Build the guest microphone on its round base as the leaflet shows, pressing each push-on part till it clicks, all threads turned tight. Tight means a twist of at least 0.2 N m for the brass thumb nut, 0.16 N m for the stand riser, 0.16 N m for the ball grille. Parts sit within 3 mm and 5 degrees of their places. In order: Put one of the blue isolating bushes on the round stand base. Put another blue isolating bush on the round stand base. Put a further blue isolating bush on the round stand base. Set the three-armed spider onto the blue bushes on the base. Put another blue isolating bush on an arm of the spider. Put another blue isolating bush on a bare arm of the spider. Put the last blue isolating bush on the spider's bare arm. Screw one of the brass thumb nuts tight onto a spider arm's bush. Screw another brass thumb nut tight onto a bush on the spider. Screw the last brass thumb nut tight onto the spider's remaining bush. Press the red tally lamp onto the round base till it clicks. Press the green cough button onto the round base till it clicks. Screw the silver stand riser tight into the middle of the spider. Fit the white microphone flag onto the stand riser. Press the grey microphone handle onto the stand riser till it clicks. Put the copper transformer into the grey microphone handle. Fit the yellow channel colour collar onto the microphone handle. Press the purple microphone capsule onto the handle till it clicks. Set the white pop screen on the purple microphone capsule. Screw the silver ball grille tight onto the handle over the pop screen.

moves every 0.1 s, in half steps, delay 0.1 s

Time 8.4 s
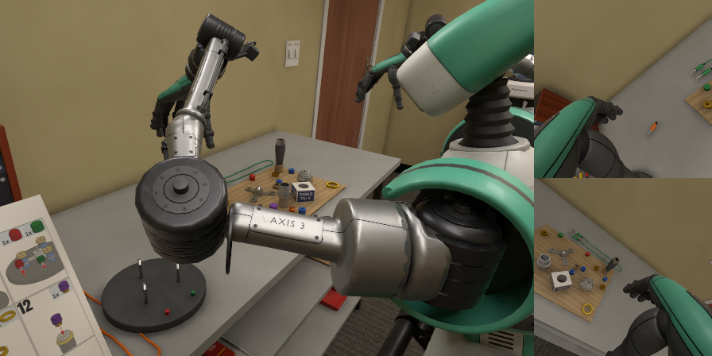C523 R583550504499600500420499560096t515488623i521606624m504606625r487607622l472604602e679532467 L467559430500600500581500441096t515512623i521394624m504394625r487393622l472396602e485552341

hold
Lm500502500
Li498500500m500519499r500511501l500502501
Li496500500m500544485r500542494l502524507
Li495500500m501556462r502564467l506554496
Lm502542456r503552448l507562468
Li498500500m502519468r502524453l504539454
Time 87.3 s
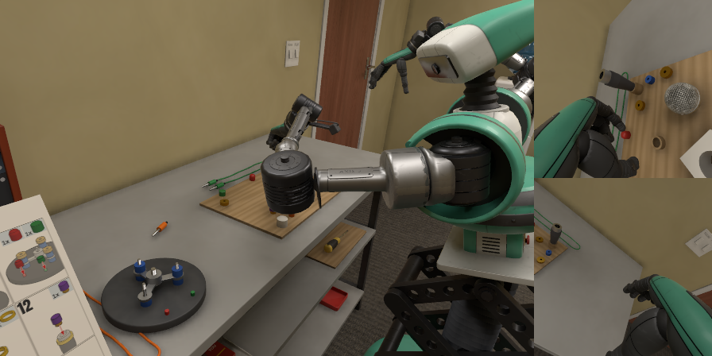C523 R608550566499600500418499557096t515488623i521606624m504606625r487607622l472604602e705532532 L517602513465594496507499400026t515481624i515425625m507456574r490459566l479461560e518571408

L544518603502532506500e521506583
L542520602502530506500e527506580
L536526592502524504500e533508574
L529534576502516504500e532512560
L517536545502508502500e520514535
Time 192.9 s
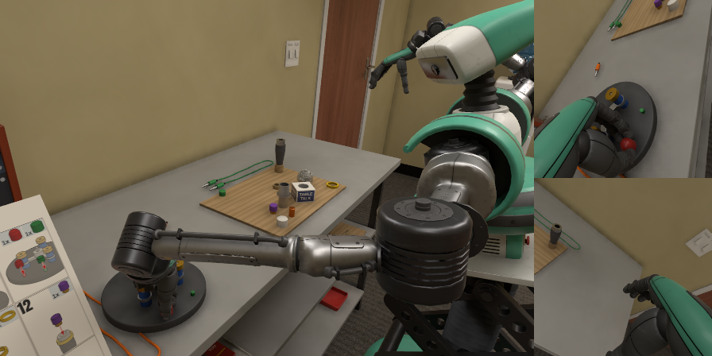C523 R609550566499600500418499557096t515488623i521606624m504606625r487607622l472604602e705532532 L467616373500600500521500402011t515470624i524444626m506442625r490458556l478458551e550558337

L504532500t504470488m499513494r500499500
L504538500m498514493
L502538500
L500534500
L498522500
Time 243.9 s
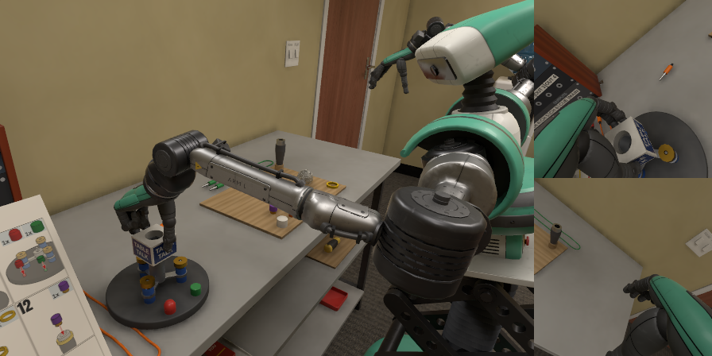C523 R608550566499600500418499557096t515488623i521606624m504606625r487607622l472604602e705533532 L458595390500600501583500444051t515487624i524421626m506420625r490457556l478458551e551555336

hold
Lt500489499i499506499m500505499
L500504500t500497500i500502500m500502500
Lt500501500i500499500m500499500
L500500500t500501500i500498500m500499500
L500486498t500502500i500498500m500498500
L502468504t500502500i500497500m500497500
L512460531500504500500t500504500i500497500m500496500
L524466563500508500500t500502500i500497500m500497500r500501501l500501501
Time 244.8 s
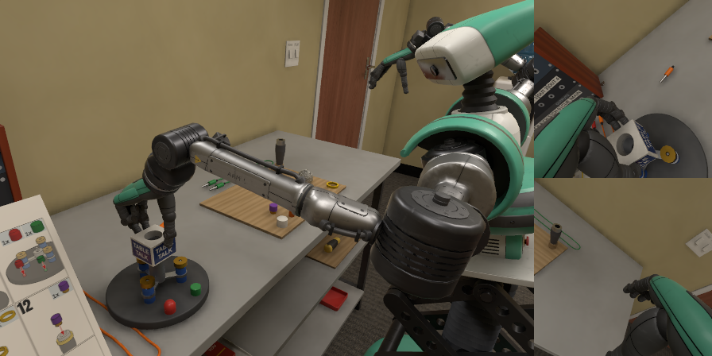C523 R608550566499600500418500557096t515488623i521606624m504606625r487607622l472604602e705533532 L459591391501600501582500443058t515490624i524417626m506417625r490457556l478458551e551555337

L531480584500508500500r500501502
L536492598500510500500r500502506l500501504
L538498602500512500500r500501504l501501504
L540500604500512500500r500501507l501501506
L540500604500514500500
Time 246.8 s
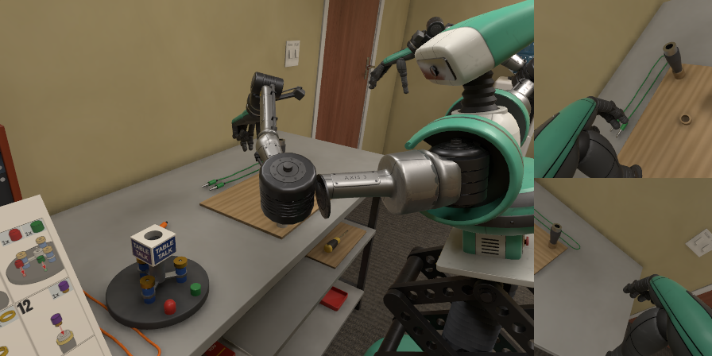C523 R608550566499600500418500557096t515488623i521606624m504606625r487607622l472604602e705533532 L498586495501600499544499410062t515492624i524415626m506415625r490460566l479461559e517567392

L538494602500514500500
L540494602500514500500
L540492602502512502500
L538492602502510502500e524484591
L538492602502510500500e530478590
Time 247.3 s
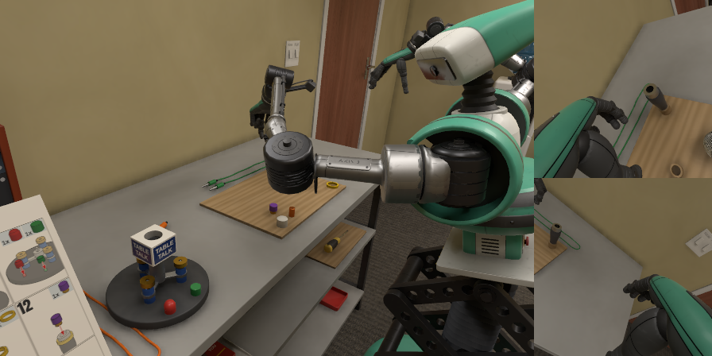C523 R608550566499600500418500557096t515488623i521606624m504606625r487607622l472604602e705533532 L509585521500600499534499406062t515492624i524415626m506415625r490460566l479461559e518565417

L538496600502510500500e536476590
L536502592e541484584
L531506578502502502500
L519516547
L505524518
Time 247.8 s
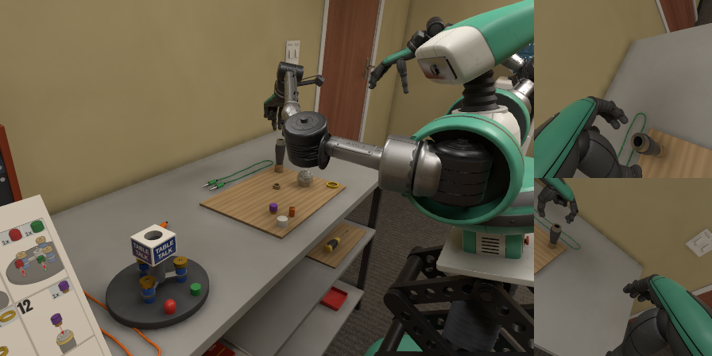C523 R608550566499600500418500557096t515488623i521606624m504606625r487607622l472604602e705532532 L518585545500600499528499404062t515492624i524415626m506415625r490460566l479461559e529560440

L496520500
hold
L500500498500500500500
hold
L500500500t500496500i499503500m500503500
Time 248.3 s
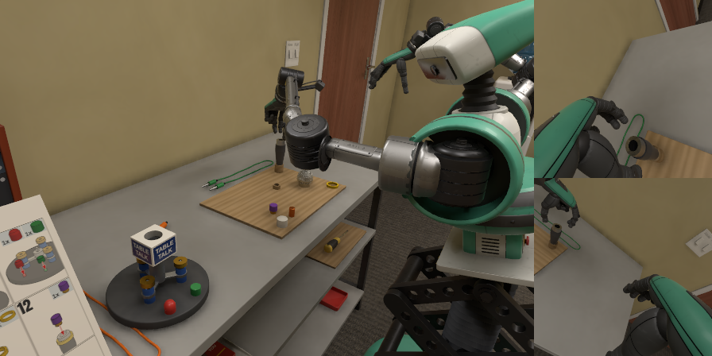C523 R608550566499600500418500557096t515488623i521606624m504606625r487607622l472604602e705532532 L518588546500600500528500404062t515492624i524415626m506415625r490460566l479461559e530562441

L500514500t500494500i499505500m500505500
L500528500m500505500
L500534498t500495500i500505500m500505500
L500528498t500496500i500505500m500505500
L500516500t500496500i500505500m500505500
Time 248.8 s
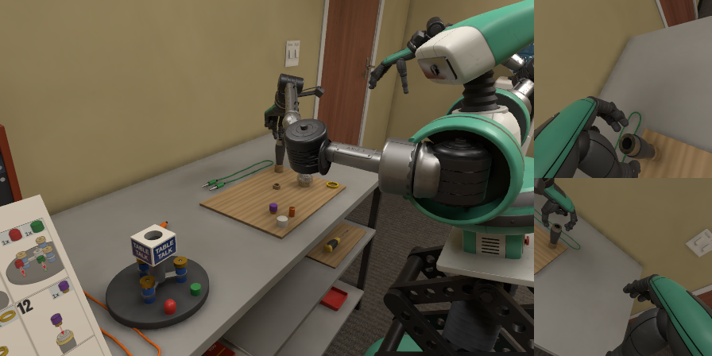C523 R608550566499600500418500557096t515488623i521606624m504606625r487607622l472604602e705532532 L518594546500600499528499404049t515485624i523421626m506421625r490460566l479461559e529564441

L502506500t500496500i500505500m500505500
Lt500496500i500505500m500505500
Lt500496500i500505500m500505500
Lt500496500i500505500m500505500
Lt500496500i500506500m500505500
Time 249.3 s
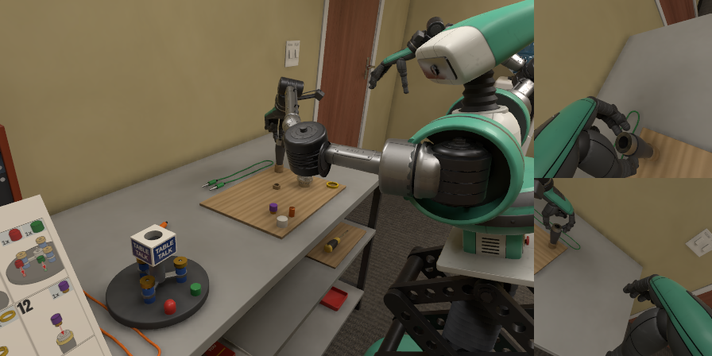C523 R608550566499600500418500557096t515488623i521606624m504606625r487607622l472604602e705532532 L518595546500600500528500404036t515480624i523429626m506429625r490460566l479461559e529566440

Lt500496500i500506500m500505500
Lt500496500i500506500m500505500
Lt500496500i500506500m500505500
Lt500496500i500506500m500505500
Lt500498499i500502499m500501499
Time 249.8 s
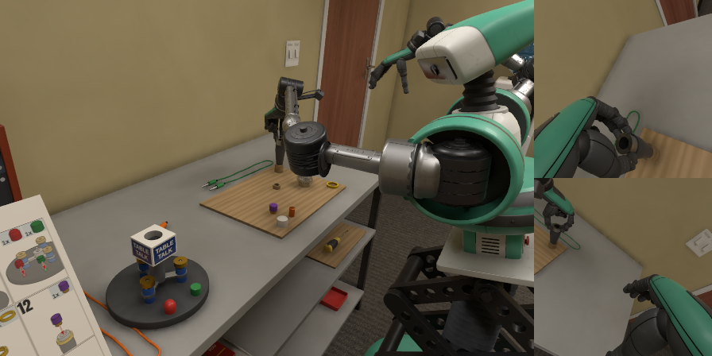C523 R608550566499600500418500557096t515488623i521606624m504606625r487607622l472604602e705532532 L518595546500600500528500404024t515475625i524437626m506436626r490460566l479461559e529566440

Lt501491498i499504498m500503498r500499499l500500499
Lt501484496i499506497m500505497r500500497l501500497
Lt501482495i499508497m500507497
L500496500m500508497r500500497
L500482500i499508498m500509497r500500497l501500498
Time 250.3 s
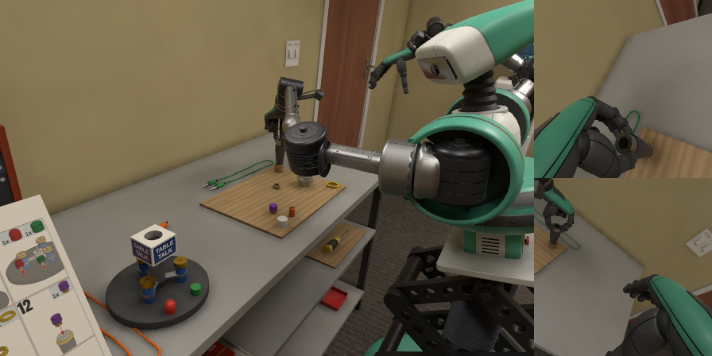C523 R608550566499600500418500557096t515488623i521606624m504606625r487607622l472604602e705532532 L518595546500600500528500404022t515473624i524438625m506436625r490460563l479461557e529566440

L500462496t502484496l500500498
L493446476r500500497l500500498
L483440453500498500500m499510496r500500497l500500498
L471450424500492500500e462484438
L462466404500488500500r500499498l500499498e457494418
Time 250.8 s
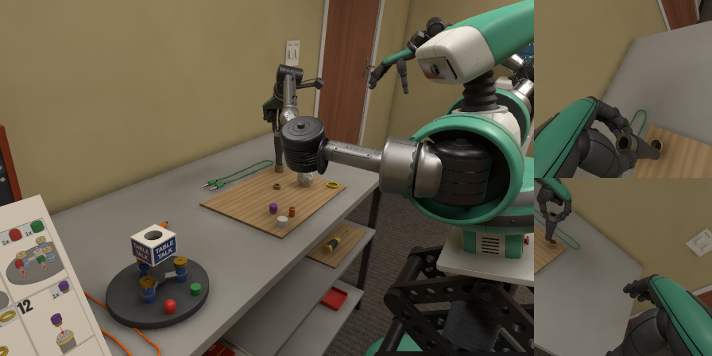C523 R608550566499600500418500557096t515488623i521606624m504606625r487607622l472604602e705532532 L516585540500600500529500404021t515473624i524438625m506436625r490460559l479461554e527562437

L457480394498488498500e460500408
L459482394498486498500
L461482394498484500500r499499499l500499499
L462482396500484500500
L459482394500484498500
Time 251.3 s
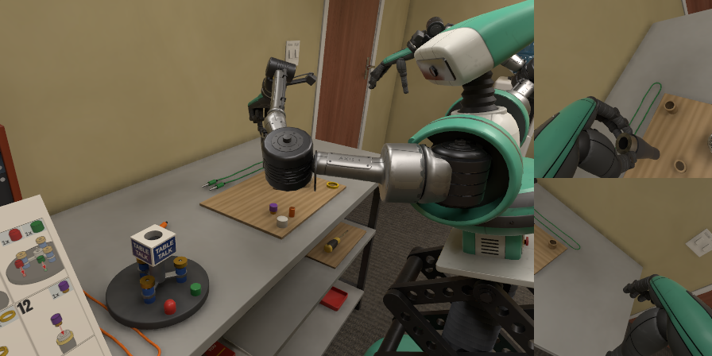C523 R608550566499600500418499557096t515488623i521606624m504606625r487607622l472604602e705533532 L505579513500600500541500409021t515473624i524438625m506436625r490459557l478459552e518562414

L459482394498482498500r500499499l500499499
L459482394498482500500
L461482394498480500500e507492411
L461480394498480500500
L461478394500480498500
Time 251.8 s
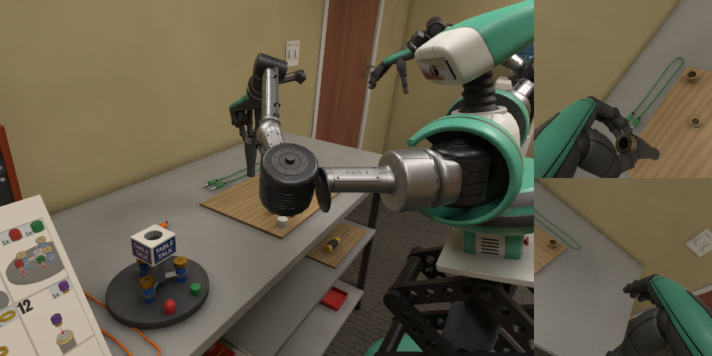C523 R608550566499600500418500557096t515488623i521606624m504606625r487607622l472604602e705533532 L495575486500600500556500417021t515473624i524438625m506436625r490458556l478458551e516563391

L459482394500482498500
L460480396498482500500
L462478396498480500500
L462476396498480500500
L462476396498482500500
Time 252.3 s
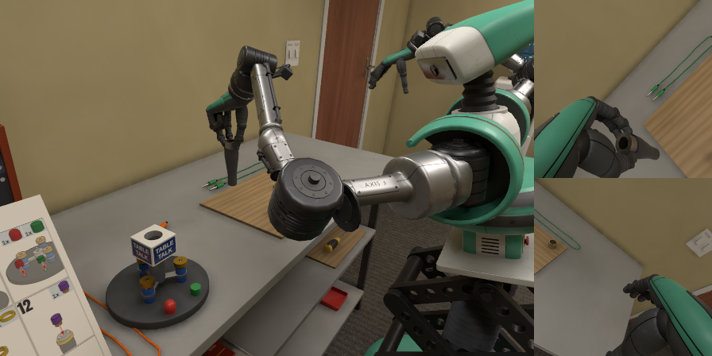C523 R608550566499600500418500557096t515488623i521606624m504606625r487607622l472604602e705533532 L484570458500600500569500428021t515473624i524438625m506436625r490458556l478458551e522562371

L462476396500482500500
L462478396500482500500
L462478396500484500500
L462476396498486500500
L462476396498486500500t503484495i498508497r500499500
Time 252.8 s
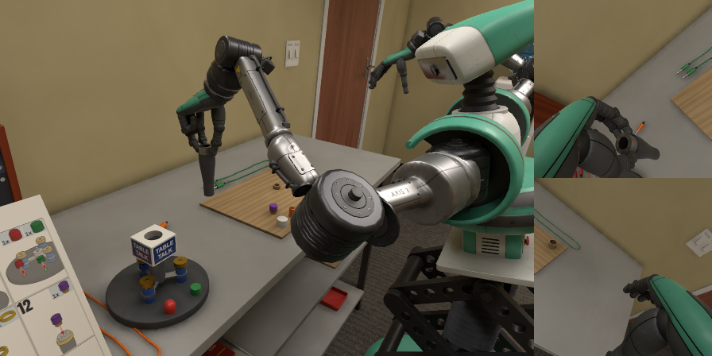C523 R608550566499600500418500557096t515488623i521606624m504606625r487607622l472604602e705533532 L474565431500600500580500439021t515473624i524438625m506436625r490458556l478458551e530559355

L462474396500486500500
L462476396500488500500
L462476396500492500500
L462478398498494500500
L464486406
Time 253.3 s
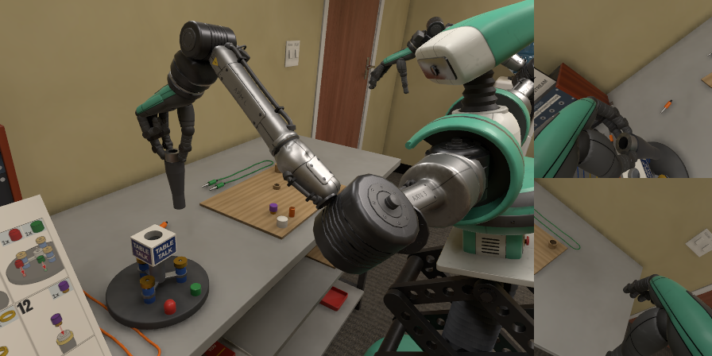C523 R608550566499600500418500557096t515488623i521606624m504606625r487607622l472604602e705533532 L464559404501600500585500447021t516473624i524438625m506436625r490457556l478458551e537557347

L471496420
L483512451
L495522482
L500518500
L500506502500500500500
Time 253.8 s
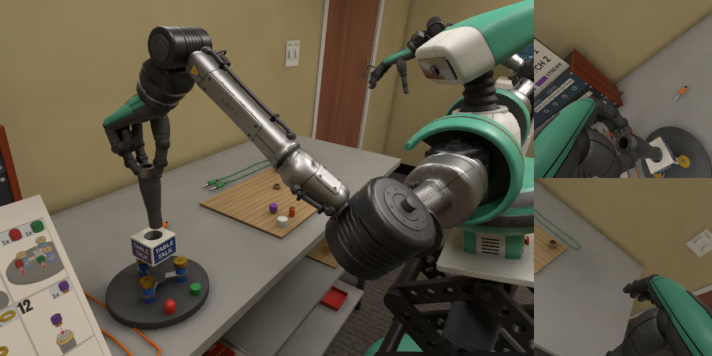C523 R608550566499600500418499557096t515488623i521606624m504606625r487607622l472604602e705533532 L459561390501600499586499448021t516473624i524438625m506436625r490457556l478458551e540556344

Lt501484496
L502498500
hold
L502506502496500504500
L502514504494500506500
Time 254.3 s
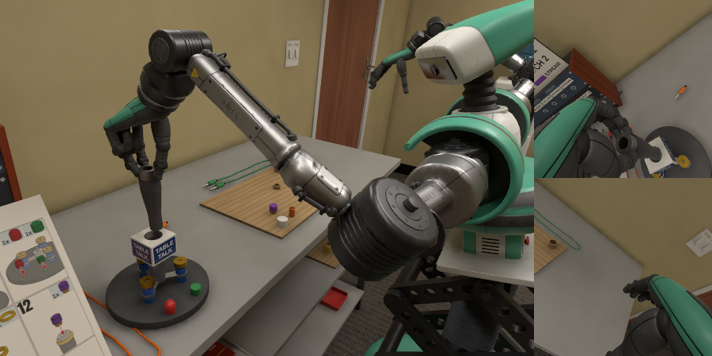C523 R608550566499600500418500557096t515488623i521606624m504606625r487607622l472604602e705532532 L459561390500600499586499448021t516473624i524438625m506436625r490457556l478458551e541556344

L502520504496500506500
L502522500
L502516500500500500500
hold
hold
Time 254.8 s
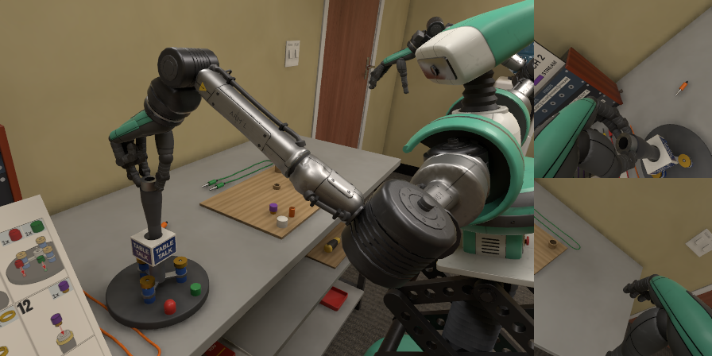C523 R608550566499600500418500557096t515488623i521606624m504606625r487607622l472604602e705532532 L459566391497600497586501448021t516473624i524438625m506436625r490457556l478458551e544556341

hold
L500498498
L498498496
L498500496
L500504498t500484496i499508498
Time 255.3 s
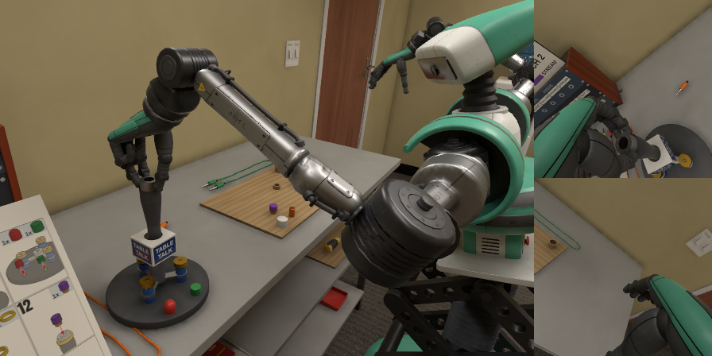C523 R608550566499600500418500557096t515488623i521606624m504606625r487607622l472604602e705532532 L458566390497600497586501448021t516473624i524438625m506436625r490457556l478458551e544556341

L500510500
L500510500
L500510500
L502514500
L500498500
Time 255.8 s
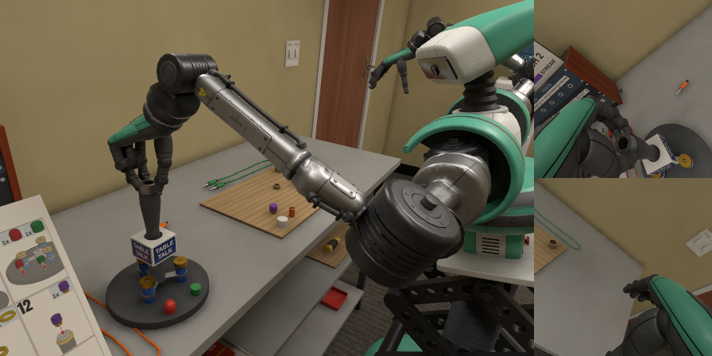C523 R609550566499600500418499557096t515488623i521606624m504606625r487607622l472604602e705532532 L458568390497600497586501448021t515473624i524438625m506436625r490457556l478458551e545556340

hold
hold
hold
hold
hold
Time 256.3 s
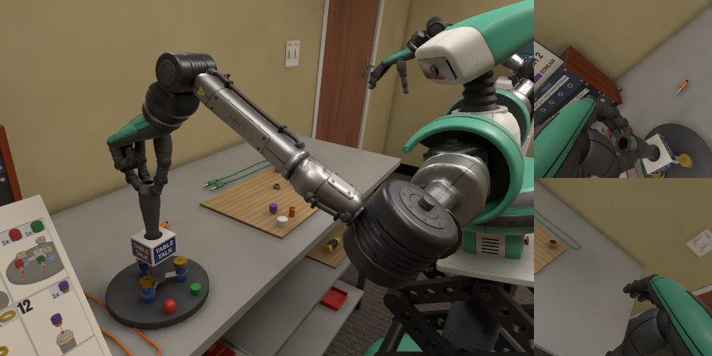C523 R608550566499600500418500557096t515488623i521606624m504606625r487607622l472604602e705533532 L458568390497600497586501448021t514473624i524438625m506436625r490457556l478458551e545556340

L500496500
L500492500
hold
L502494500t503484496
hold
hold
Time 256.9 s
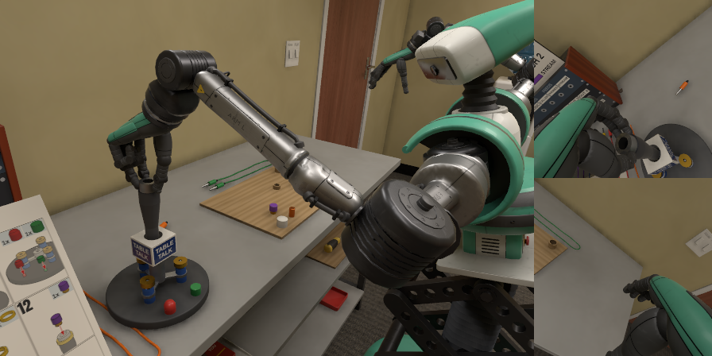C523 R608550566499600500418500557096t515488623i521606624m504606625r487607622l472604602e705532532 L458567390497600497586501448021t515473624i524438625m506436625r490457556l478458551e544556341

hold
L502498502502500498500
hold
L502502502502500498500
L502508502
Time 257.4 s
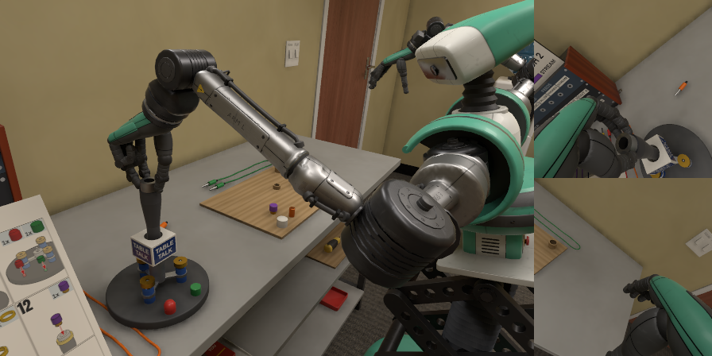C523 R608550566499600500418500557096t515488623i521606624m504606625r487607622l472604602e705532532 L459567391498600498586500448021t515473624i524438626m506436625r490457556l478458551e544556341

L502512500
L500510500
L500498500
hold
hold
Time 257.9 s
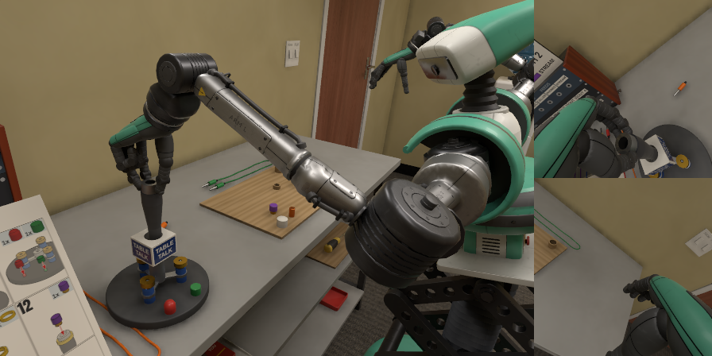C523 R609550566499600500418499557096t515488623i521606624m504606625r487607622l472604602e705532532 L459568391498600498586500448021t516473624i524438626m506436625r490457556l478458551e545556341

hold
hold
hold
L500494500
L500492500
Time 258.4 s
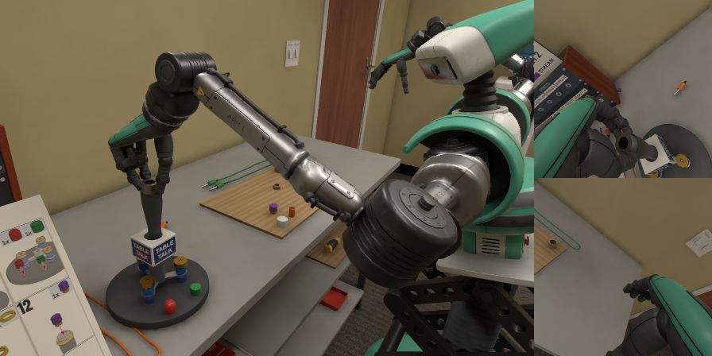C523 R608550566499600500418499557096t515488623i521606624m504606625r487607622l472604602e705533532 L459568391499600498586500448021t516473624i524438626m506436625r490457556l478458551e545556341

L500492500
hold
hold
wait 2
L500498498
L500500498
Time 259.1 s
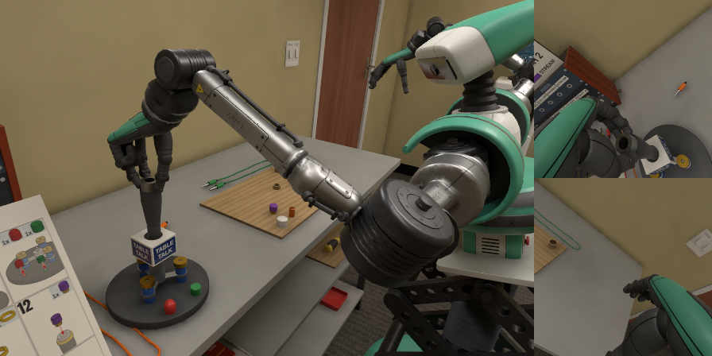C523 R608550566499600500418500557096t515488623i521606624m504606625r487607622l472604602e705532532 L459567391499600498586500448021t516473624i524438626m506436625r490457556l478458551e544556341

L500506498
L500510500
L500510500
L500510500
L502510500
